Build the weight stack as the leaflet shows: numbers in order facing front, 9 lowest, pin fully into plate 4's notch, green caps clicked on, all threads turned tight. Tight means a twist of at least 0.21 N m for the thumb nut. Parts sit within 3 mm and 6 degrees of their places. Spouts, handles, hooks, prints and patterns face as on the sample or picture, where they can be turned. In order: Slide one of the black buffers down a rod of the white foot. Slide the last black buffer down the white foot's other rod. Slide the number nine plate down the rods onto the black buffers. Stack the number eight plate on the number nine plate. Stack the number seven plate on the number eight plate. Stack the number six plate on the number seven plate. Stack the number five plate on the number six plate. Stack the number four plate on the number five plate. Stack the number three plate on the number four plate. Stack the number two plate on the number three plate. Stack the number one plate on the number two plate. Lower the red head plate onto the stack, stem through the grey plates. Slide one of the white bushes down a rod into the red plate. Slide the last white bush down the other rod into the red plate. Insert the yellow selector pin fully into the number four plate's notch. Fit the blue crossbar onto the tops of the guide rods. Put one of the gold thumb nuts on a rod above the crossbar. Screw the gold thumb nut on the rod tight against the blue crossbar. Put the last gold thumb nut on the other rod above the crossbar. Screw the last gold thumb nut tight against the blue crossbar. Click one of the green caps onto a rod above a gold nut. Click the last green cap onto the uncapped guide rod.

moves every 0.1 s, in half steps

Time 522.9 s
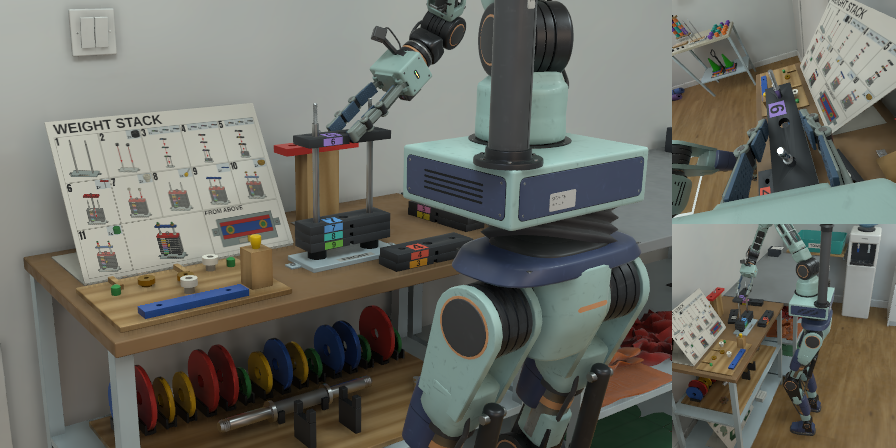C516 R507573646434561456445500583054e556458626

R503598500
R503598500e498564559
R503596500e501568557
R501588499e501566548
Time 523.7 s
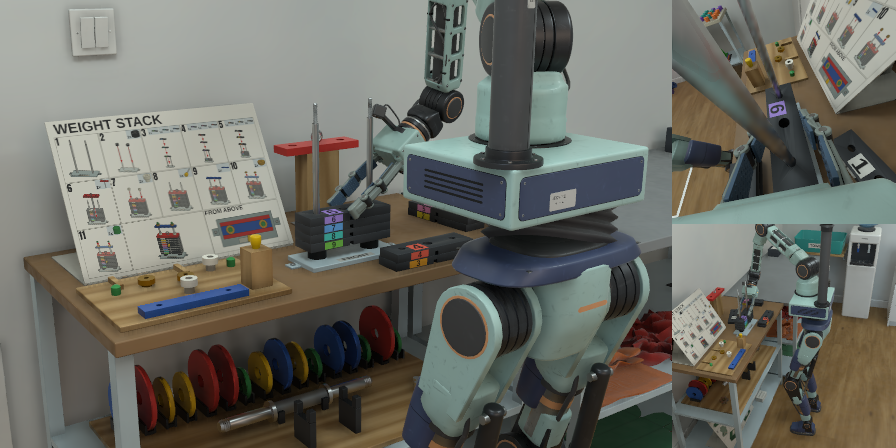C516 R507606646434561456445500583054e555481645

hold
hold
R501502499501500499520
hold
hold
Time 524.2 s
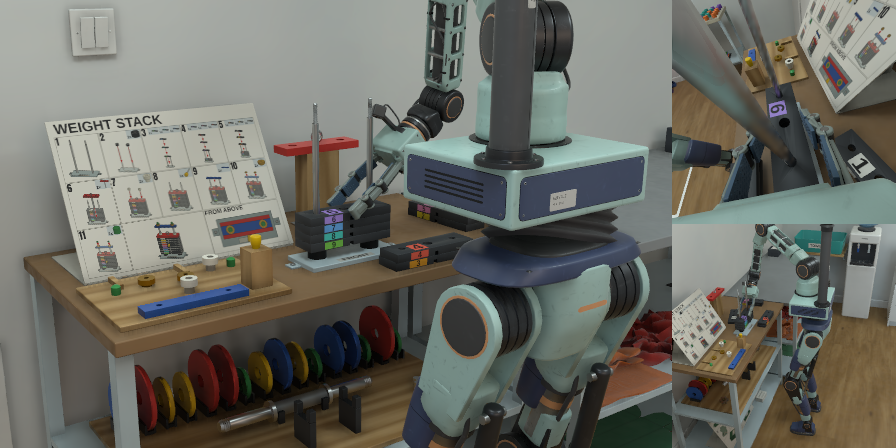C516 R508606646434562456445500583062e555481645

R500500500
hold
hold
R508490506500502500500
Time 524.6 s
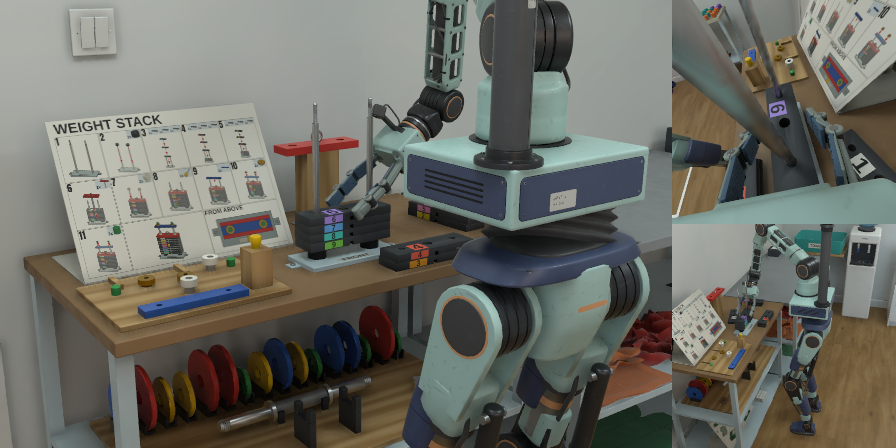C516 R508606646434562456445500583075e555481645

R521472516500508500500
R537462525500518500500
R552462536499528501500
R564470539500534503500
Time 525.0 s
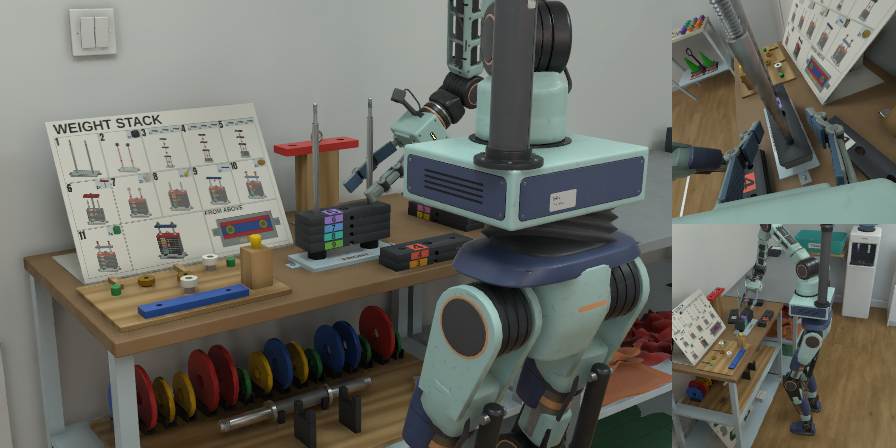C516 R517598652428561468459500591075e561475642

R564482539501536501500
R564490536500536500500
R561496536499534501500
R558502536499534501500
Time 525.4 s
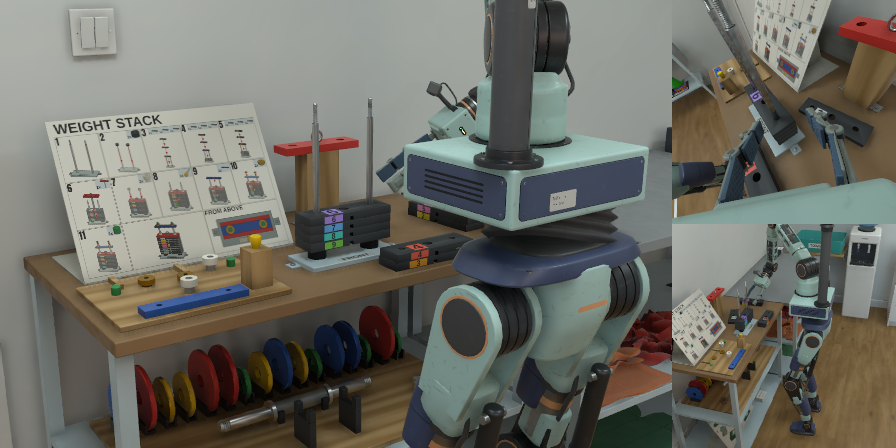C516 R531596660421560488485500599075e572472640

R557506537500536500500
R554506537500536500500
R551508537500536500500
R550512539500536500500
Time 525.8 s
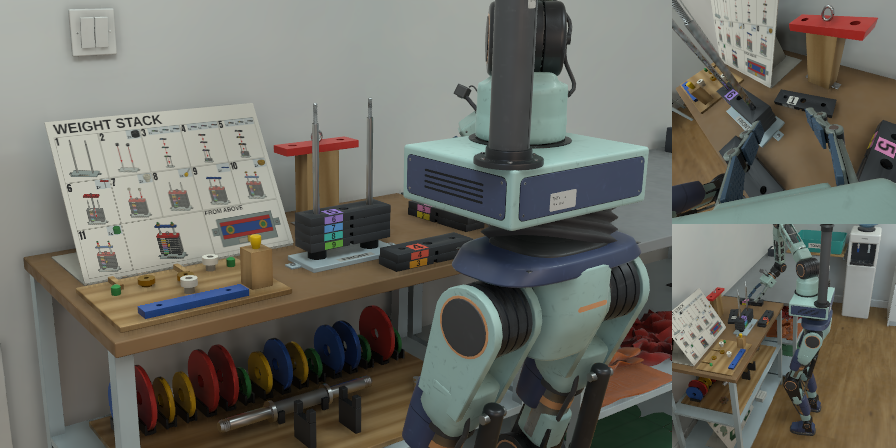C516 R543598669421560510513500599075e580472640

R545512540500536500500
R544514541501536499500
R544514541501536499500
R542516543500536500500
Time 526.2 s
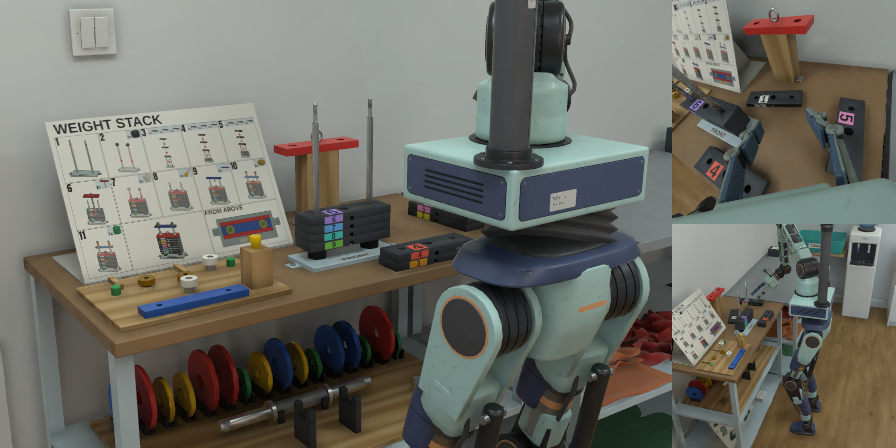C516 R552601678427560532539499592075e586474640

R540516542499536499500
R538518544499536499500
R537518545500536500500
R539518548500538500500
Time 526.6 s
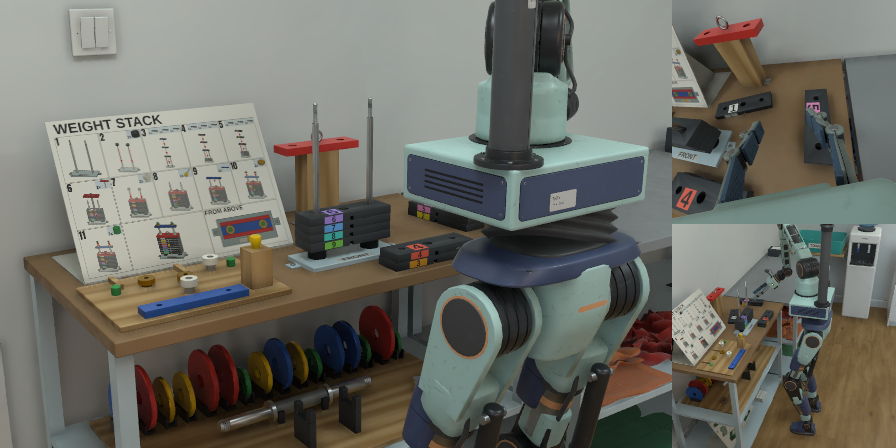C516 R561605688438560550563500578075e590476641

R541518547500538500500
R537516540500532500500
R530514529500522500500
R519508518500514500500
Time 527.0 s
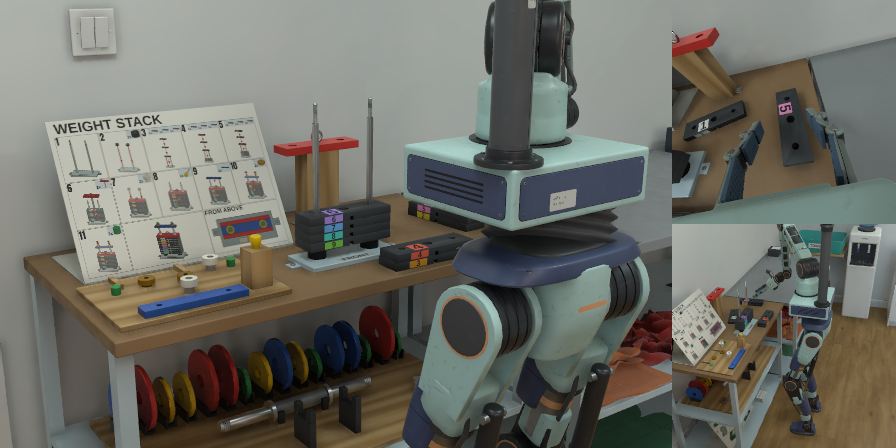C516 R568608696449560561577501564075e591479642

R508502509
R503502503501504499500
hold
hold
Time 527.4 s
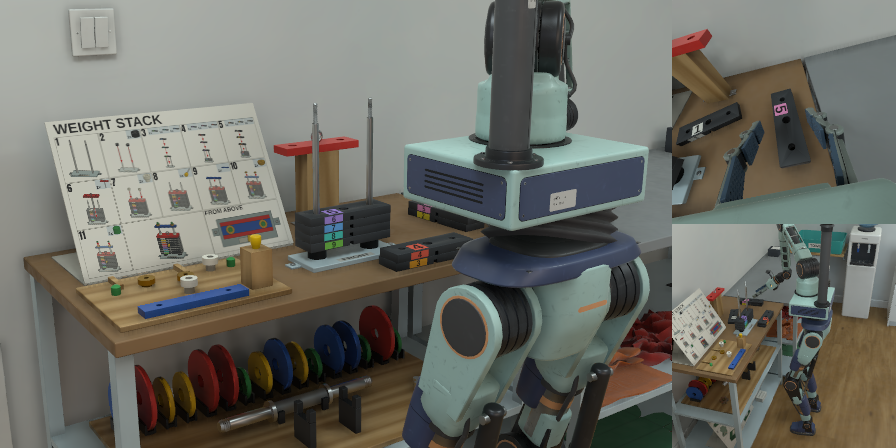C516 R569609696451560563579500561075e591480642

hold
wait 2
R491518511
R484536521
R479546525497498500500
